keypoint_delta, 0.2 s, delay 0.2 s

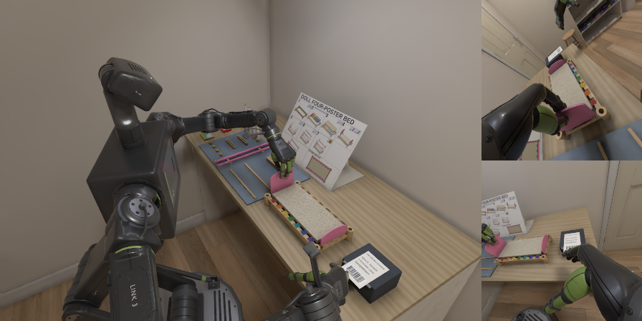R 133 659 446, -32 66 68, 94 18 28, 96, tips 15 -12 123, 21 106 124, 4 106 125, -13 107 122, -28 104 102. L 110 709 912, 6 100 -5, -51 8 86, 0, tips 14 -38 124, 23 -51 125, 6 -53 125, -10 -43 56, -22 -41 51. Base. Camera 839, -4 57 82, 100 7 0

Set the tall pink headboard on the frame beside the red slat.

R500500500 L507504504492500497492500497t502484494i498509496m500506497r500501500l500500500 B500500500
